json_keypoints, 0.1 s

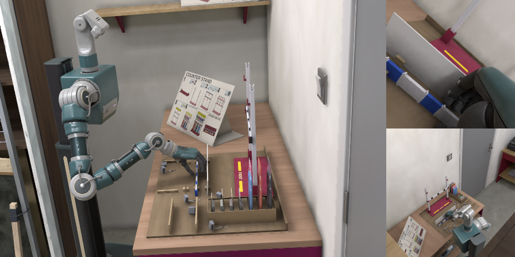R 494 -48 30, 25 13 -96, 87 41 28, 24, tips 15 27 125, 21 66 125, 4 66 125, -13 67 122, -27 69 109. Base. Camera 1059 -1730 903, -30 88 -36, 95 29 -8
{"arm": {"points": [463.3, -64.1, 145.4, 474.2, -57.6, 24.1, 512.8, -39.4, 36.7], "thumb": [15.3, 26.9, 124.7], "index": [21.3, 66.3, 125.1], "middle": [4.4, 66.5, 125.5], "ring": [-12.5, 66.9, 121.6], "little": [-27.2, 68.5, 109.3]}, "base": [0.0, 0.0, 0.000]}

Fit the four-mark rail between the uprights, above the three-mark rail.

{"arm": {"points": [463.4, -64.0, 145.6, 478.6, -55.5, 25.6, 508.4, -41.5, 35.3], "thumb": [15.4, 33.2, 124.7], "index": [21.3, 62.2, 125.1], "middle": [4.4, 61.3, 125.5], "ring": [-12.5, 61.7, 121.6], "little": [-27.2, 63.3, 109.3]}, "base": [0.1, 0.0, 0.000]}
